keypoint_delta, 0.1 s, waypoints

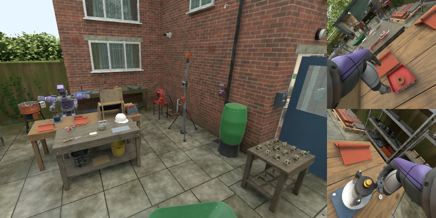R -2150 1121 2919, 0 100 0, -55 0 -84, 18, tips 14 30 124, 24 62 125, 6 63 125, -10 40 60. L -1779 1094 3089, 10 100 1, -43 3 90, 49, tips 15 -3 124, 15 -90 125, 6 -44 74, -10 -40 66. Base. Camera 2097, 0 34 94, 100 -1 0

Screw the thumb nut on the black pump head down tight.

R500500500500501475496500525t501504499i500498499m500498499 L500500500499499499498499499t500500500i500500500m500500500r500500500 B500500500
